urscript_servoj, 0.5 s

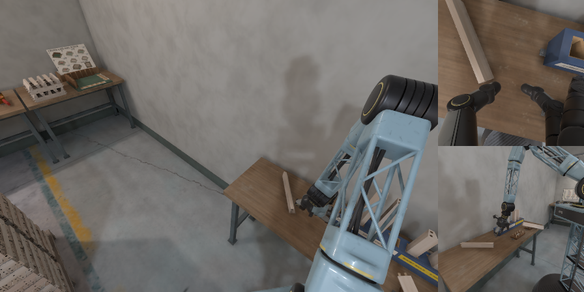R joints 40 47 7 126 24 -16 67, 548 -350 101, 28 -25 -93, -62 -78 2, 40, tips 0 -33 176, 30 121 160, 0 31 178, -30 125 157. Torso joints 579. Base. Camera 25 192 1020, 76 -10 -64, -13 -99 0
servoj([0.7050, 0.8213, 0.1155, 2.1940, 0.4221, -0.2813, 1.1662])
rq_move(187)
set_thumb([0.000, -0.033, 0.176])
set_index([0.030, 0.121, 0.160])
set_middle([0.000, 0.031, 0.178])
set_ring([-0.030, 0.125, 0.157])
set_torso([0.579])
set_base([0.000, 0.000, 0.0000])

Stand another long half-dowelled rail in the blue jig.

servoj([0.7115, 0.8240, 0.1156, 2.2105, 0.1282, -0.3577, 1.1388])
set_index([0.030, 0.124, 0.157])
set_base([0.000, 0.000, -0.0003])
